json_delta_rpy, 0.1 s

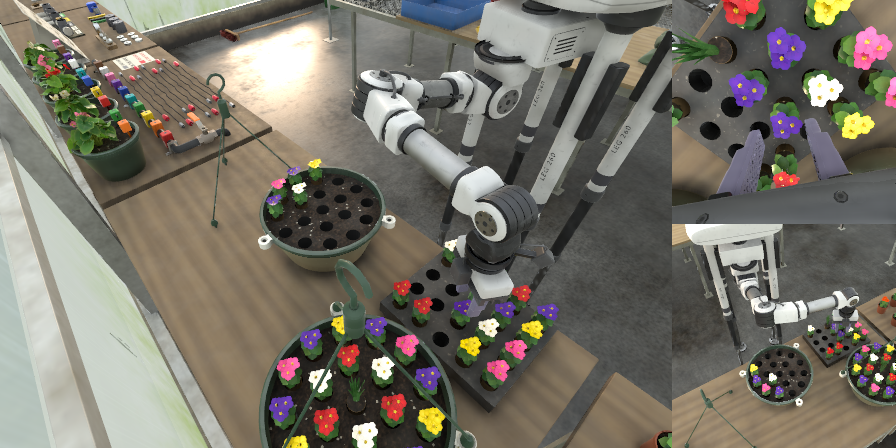R 578 400 974, -1 0 -100, 26 97 -1, 42. Base. Camera 910 635 1557, -23 -64 -73, -92 39 -5

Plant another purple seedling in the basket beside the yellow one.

{"arm": {"position": {"x": -0.1, "y": 0.2, "z": -3.2}}}
